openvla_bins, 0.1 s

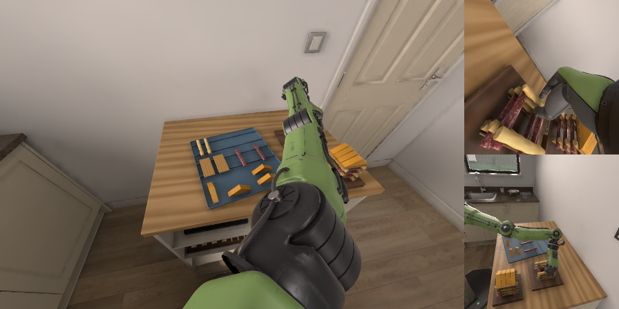R 378 -122 752, 9 93 35, 98 -15 12, 12, tips 15 28 124, 15 66 126, 6 43 74, -10 40 65. Base. Head -52 46. Camera 533, 0 -69 -72

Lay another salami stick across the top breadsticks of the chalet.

128 126 126 128 128 128 33 128 128 128 128 128 128 128 128 128 128 128 128 128 128 128 128 128
